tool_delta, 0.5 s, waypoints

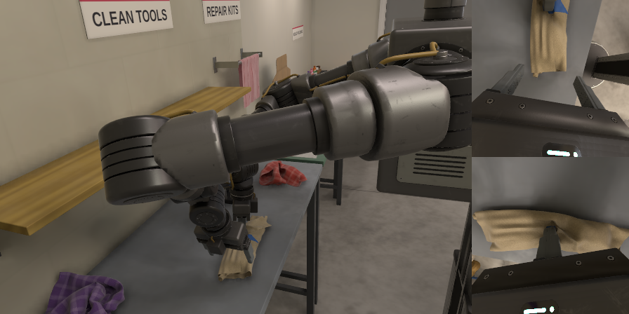R -27 602 857, -6 99 -10, 3 11 99, 0. L -54 551 708, 15 91 38, 93 0 -37, 93. Base. Camera 637, -3 38 92, 100 8 0

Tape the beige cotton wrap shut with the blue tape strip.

R498500494500499500500 L500499500 B500500500
